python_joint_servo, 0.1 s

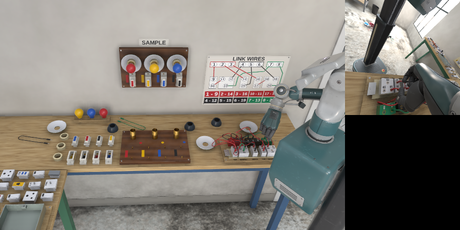R joints 31 84 -47 114 -62 77 87, 325 -273 953, -1 3 -100, -40 92 4, 5, tips 18 32 106, 18 62 108, 7 44 74, -10 40 66, -21 39 59. Torso joints 752. Base. Camera -173 772 1916, 59 -51 -63, -63 -77 3
arm.servo_j([0.548, 1.458, -0.821, 1.988, -1.077, 1.346, 1.519])
arm.gripper.move(0.005)
arm.move_thumb(0.018, 0.032, 0.106)
arm.move_index(0.018, 0.062, 0.108)
arm.move_middle(0.007, 0.044, 0.074)
arm.move_ring(-0.010, 0.040, 0.066)
arm.move_little(-0.021, 0.039, 0.059)
torso.move(0.752)
base.move(0.000, 0.000, 0.000)

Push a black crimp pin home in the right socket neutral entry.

arm.servo_j([0.583, 1.469, -0.792, 2.017, -1.055, 1.380, 1.581])
arm.gripper.move(0.006)
arm.move_thumb(0.018, 0.032, 0.107)
arm.move_middle(0.006, 0.043, 0.075)
arm.move_ring(-0.010, 0.040, 0.065)
